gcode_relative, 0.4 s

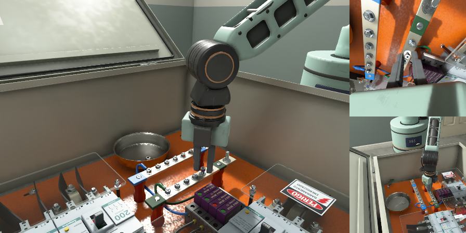R 718 -59 698, -1 0 -100, -54 84 1, 15. Camera 1042 218 1005, -61 -69 -39, -76 65 2

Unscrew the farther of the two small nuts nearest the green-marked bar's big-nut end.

G91 G1 X0.4 Y-0.3 Z-0.2 A0.0 B0.0 C4.2 S9.3
